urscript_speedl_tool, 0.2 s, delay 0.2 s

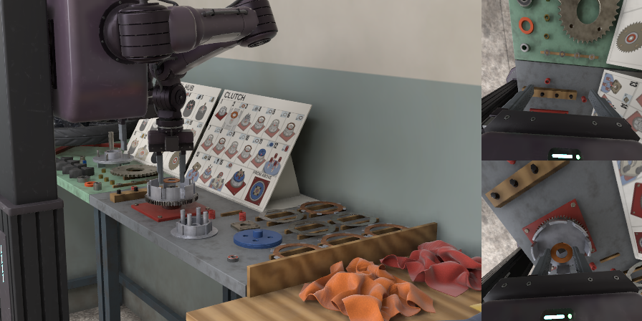R -177 423 1756, 0 100 0, 98 0 18, 42. L -274 374 1969, 0 100 0, 84 0 55, 110. Base. Camera 508, 0 21 98, 100 0 0

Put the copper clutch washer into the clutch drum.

speedl(in_tool([0.003, -0.005, 0.014, 0.00, 0.00, 0.00]), a=5) # right
rq_move(180) # right
speedl(in_tool([0.002, -0.001, -0.001, 0.00, 0.00, 0.00]), a=5) # left
rq_move(0) # left
set_base([0.000, 0.000, 0.00])
